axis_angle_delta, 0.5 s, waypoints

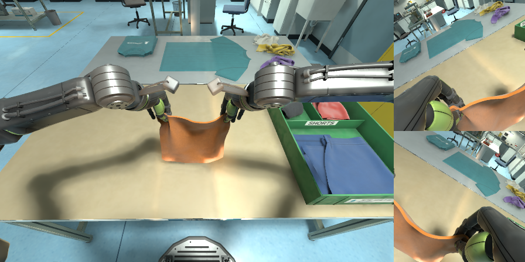R 456 -87 1068, -2 17 -99, 100 4 -1, 0, tips 12 48 121, 21 55 125, 2 57 125, -12 50 122, -27 51 110. L 459 92 1068, -1 -22 -98, -100 4 1, 0, tips 10 -48 121, 20 -53 125, 4 -57 126, -12 -50 122, -28 -52 109. Base. Head 0 50. Camera 101 0 1439, 64 0 -77, 0 -100 0

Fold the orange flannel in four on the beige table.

right position: -0.2 0.1 -0.3; rotation: 0.24 -0.12 0.96 0.4; thumb: 0.7 2.6 -1.5; index: -0.1 -2.0 -0.9; middle: 0.2 -1.2 -0.5; ring: 0.0 0.1 0.0; little: 0.0 0.0 0.0
left position: -0.1 0.1 -0.1; rotation: 0.89 0.05 -0.45 1.1; thumb: 1.0 -2.6 -1.5; index: 0.0 1.7 -0.8; middle: 0.1 1.2 -0.5; ring: 0.0 -0.1 0.0; little: 0.0 -0.1 0.0
base: 0.0 0.0 0.0
